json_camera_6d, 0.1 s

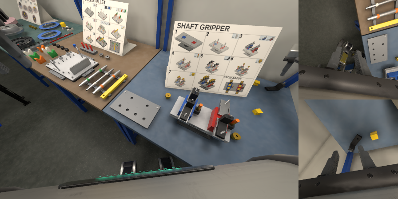R 623 -109 438, 38 57 73, -64 -41 65, 48. L -314 -81 235, 0 58 82, 86 -41 29, 34. Base. Head -6 54. Camera 426, 0 -58 -81
{"right": {"position": [0.623, -0.109, 0.438], "rotation": [-0.667, 0.716, -0.207, -0.639, -0.406, 0.654], "gripper": 0.048}, "left": {"position": [-0.314, -0.081, 0.235], "rotation": [-0.506, -0.702, 0.501, 0.863, -0.414, 0.290], "gripper": 0.034}, "base": [0.000, 0.000, 0.000], "head": [-0.100, 0.949]}

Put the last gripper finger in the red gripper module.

{"right": {"position": [0.659, -0.105, 0.469], "rotation": [-0.834, 0.540, 0.113, -0.332, -0.655, 0.679], "gripper": 0.048}, "left": {"position": [-0.314, -0.081, 0.235], "rotation": [-0.506, -0.702, 0.502, 0.863, -0.414, 0.290], "gripper": 0.034}, "base": [0.000, 0.000, 0.000], "head": [-0.100, 0.946]}
